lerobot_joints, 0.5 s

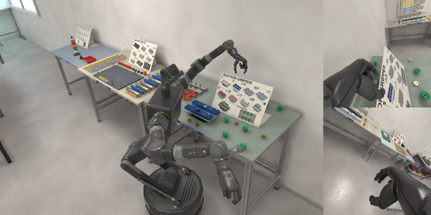R joints 132 68 -111 70 69 -84 52, 523 -607 1073, 0 0 -100, 60 -80 0, 46, tips 15 16 124, 23 77 125, 6 78 126, -10 40 66, -22 39 60. L joints 120 74 -75 82 103 -88 21, 478 430 1165, 1 -38 -92, -100 -1 0, 29, tips 15 -15 124, 15 -75 125, 6 -43 74, -10 -40 66, -21 -39 60. Torso joints 225. Base. Camera 557 -1374 2066, -32 77 -55, 94 31 -11
{"right_j1.pos": 132.5, "right_j2.pos": 67.6, "right_j3.pos": -110.8, "right_j4.pos": 70.2, "right_j5.pos": 68.5, "right_j6.pos": -84.3, "right_j7.pos": 51.6, "right_grip.pos": 48, "right_thumb_x.pos": 15.0, "right_thumb_y.pos": 16.2, "right_thumb_z.pos": 123.8, "right_index_x.pos": 23.5, "right_index_y.pos": 76.6, "right_index_z.pos": 125.1, "right_middle_x.pos": 6.3, "right_middle_y.pos": 77.5, "right_middle_z.pos": 125.8, "right_ring_x.pos": -9.7, "right_ring_y.pos": 40.3, "right_ring_z.pos": 65.6, "right_little_x.pos": -21.6, "right_little_y.pos": 39.3, "right_little_z.pos": 59.7, "left_j1.pos": 120.5, "left_j2.pos": 74.2, "left_j3.pos": -75.0, "left_j4.pos": 81.6, "left_j5.pos": 103.1, "left_j6.pos": -87.8, "left_j7.pos": 21.0, "left_grip.pos": 30, "left_thumb_x.pos": 15.1, "left_thumb_y.pos": -15.2, "left_thumb_z.pos": 124.4, "left_index_x.pos": 15.3, "left_index_y.pos": -74.9, "left_index_z.pos": 125.4, "left_middle_x.pos": 5.9, "left_middle_y.pos": -43.5, "left_middle_z.pos": 74.3, "left_ring_x.pos": -10.0, "left_ring_y.pos": -40.1, "left_ring_z.pos": 65.9, "left_little_x.pos": -21.5, "left_little_y.pos": -38.9, "left_little_z.pos": 59.5, "t1.pos": 224.7, "forward.pos": 0.0, "left.pos": 0.0, "turn_left.pos": 0.0}

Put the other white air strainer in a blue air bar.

{"right_j1.pos": 132.3, "right_j2.pos": 67.6, "right_j3.pos": -110.9, "right_j4.pos": 70.2, "right_j5.pos": 68.5, "right_j6.pos": -84.2, "right_j7.pos": 51.7, "right_grip.pos": 48, "right_thumb_x.pos": 14.8, "right_thumb_y.pos": 16.1, "right_thumb_z.pos": 123.8, "right_index_x.pos": 23.4, "right_index_y.pos": 76.6, "right_index_z.pos": 125.1, "right_middle_x.pos": 6.2, "right_middle_y.pos": 77.5, "right_middle_z.pos": 125.7, "right_ring_x.pos": -9.7, "right_ring_y.pos": 40.2, "right_ring_z.pos": 65.0, "right_little_x.pos": -21.4, "right_little_y.pos": 39.3, "right_little_z.pos": 59.7, "left_j1.pos": 102.7, "left_j2.pos": 75.9, "left_j3.pos": -76.3, "left_j4.pos": 69.1, "left_j5.pos": 113.1, "left_j6.pos": -66.4, "left_j7.pos": 17.0, "left_grip.pos": 25, "left_thumb_x.pos": 15.3, "left_thumb_y.pos": -19.3, "left_thumb_z.pos": 124.4, "left_index_x.pos": 15.3, "left_index_y.pos": -70.0, "left_index_z.pos": 125.2, "left_middle_x.pos": 5.7, "left_middle_y.pos": -43.4, "left_middle_z.pos": 74.0, "left_ring_x.pos": -9.9, "left_ring_y.pos": -40.0, "left_ring_z.pos": 65.3, "left_little_x.pos": -21.5, "left_little_y.pos": -38.9, "left_little_z.pos": 60.0, "t1.pos": 225.4, "forward.pos": 0.0, "left.pos": 0.0, "turn_left.pos": 0.0}
